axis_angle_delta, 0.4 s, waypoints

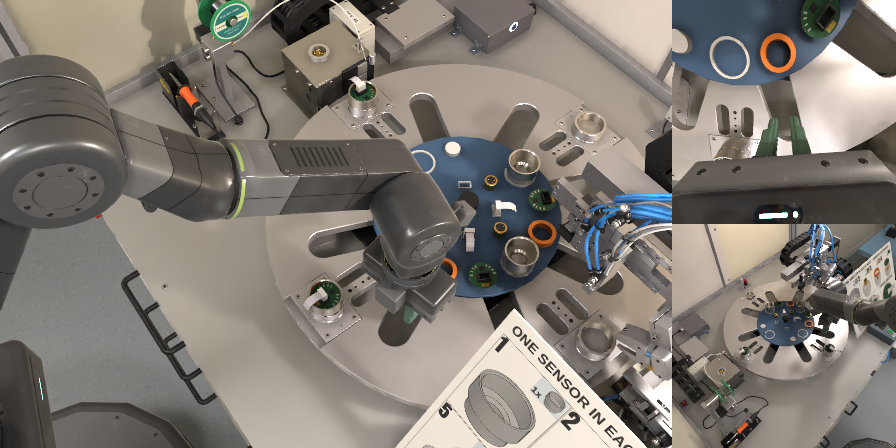R 673 -50 32, -1 0 -100, 45 -89 0, 16. Base. Camera 479 -371 877, 16 48 -86, 93 -36 -3

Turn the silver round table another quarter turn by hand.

position: 0.0 0.0 -2.7; rotation: 0.12 -0.07 0.99 0.3
base: 0.0 0.0 0.0
